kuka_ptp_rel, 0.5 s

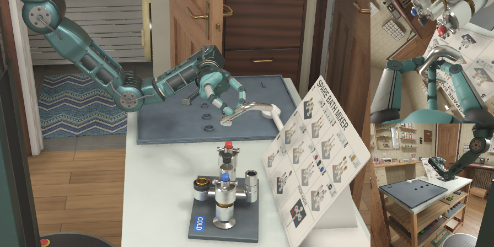R joints 1 36 87 -92 -95 -63, 602 -240 222, 46 -82 -34, 73 57 -38, 10, tips 0 -26 152, 5 3 152, -6 4 146. Torso joints 606. Base. Camera 468 -1632 956, 0 88 -48, 100 -1 -1

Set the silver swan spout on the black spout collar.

PTP_REL {A1 6.37, A2 -4.48, A3 1.28, A4 -12.38, A5 8.19, A6 -20.61}
GRIP(0.0)
SET_index({index_x 1.6, index_y 0.0, index_z 1.0})
SET_middle({middle_x -1.0, middle_y 0.0, middle_z 0.0})
